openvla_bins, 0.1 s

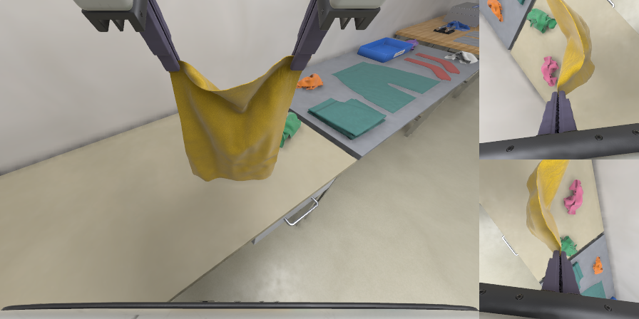R 103 -173 304, 0 18 98, -1 -98 18, 2. L -119 -171 303, -1 17 99, 1 99 -17, 3. Base. Head 0 50. Camera 1369, 0 -64 -77

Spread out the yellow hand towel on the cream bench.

128 128 128 128 128 128 0 128 128 128 128 128 128 0 128 128 128 128 128
